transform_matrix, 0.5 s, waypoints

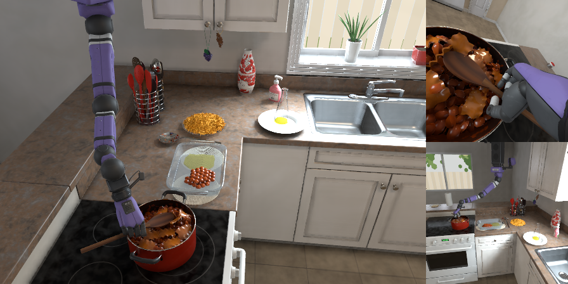R -373 -601 105, 5 4 -100, -31 -95 -5, 8, tips 18 29 104, 18 67 105, 6 36 87, -9 32 79, -18 32 70. Base. Camera -850 -1339 1032, 63 54 -55, 64 -76 0
matrix: 0.949 -0.312 0.047 -0.373 -0.314 -0.949 0.041 -0.601 0.031 -0.054 -0.998 0.105; gripper: 0.008; thumb: 0.018 0.029 0.104; index: 0.018 0.067 0.105; middle: 0.006 0.036 0.087; ring: -0.009 0.032 0.079; little: -0.018 0.032 0.070
base: 0.000 0.000 0.000

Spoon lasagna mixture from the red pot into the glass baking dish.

matrix: 0.940 -0.340 0.028 -0.373 -0.341 -0.938 0.055 -0.600 0.007 -0.061 -0.998 0.103; ring: -0.009 0.032 0.078; little: -0.017 0.032 0.070
